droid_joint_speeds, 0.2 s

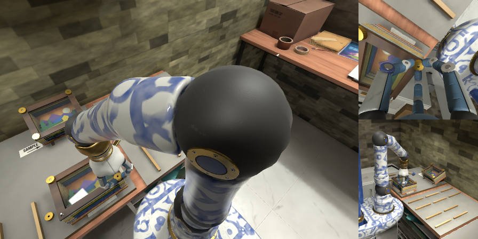R joints -11 -8 14 137 3 51 -158, 299 119 115, 0 0 -100, -100 -3 0, 19, tips 0 -17 147, 16 9 146, -16 9 146. Torso joints 544. Base. Camera 0 103 663, 50 -40 -77, -63 -78 0

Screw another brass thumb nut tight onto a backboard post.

[0.11, -0.02, 0.09, 0.01, 0.02, 0.00, 1.19, 0.97, 0.000, 0.000, 0.000, 0.000, 0.000, 0.000, 0.000, 0.000, 0.000, 0.000, 0.000, 0.000, 0.00]
